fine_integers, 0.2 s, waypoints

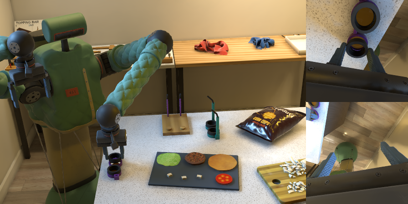R 634 -406 324, 0 0 -100, 0 -100 0, 110. L 767 -174 43, -17 12 -98, -59 -81 0, 51. Base. Camera 1962 -821 936, -73 52 -44, 60 80 -6
63408,-40641,32442,-31401,-2,28,11000,76670,-17380,4274,-29091,9550,3054,5077,0,0,0

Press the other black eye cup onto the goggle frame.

63408,-40633,32444,-31397,-1,51,11000,76707,-17297,3708,-29125,9566,3040,3924,-3,-10,0
